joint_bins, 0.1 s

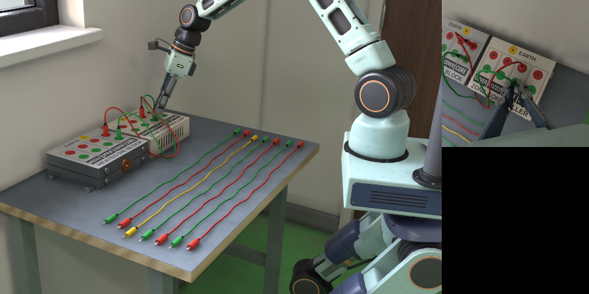R joints 32 38 9 88 16 40 -57, 623 -200 92, 34 13 -93, 36 -93 0, 11. Torso joints 288. Base. Camera 200 1249 640, 15 -90 -40, -98 -18 3

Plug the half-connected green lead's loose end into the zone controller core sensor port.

128 128 128 128 128 128 128 47 128 128 128 128
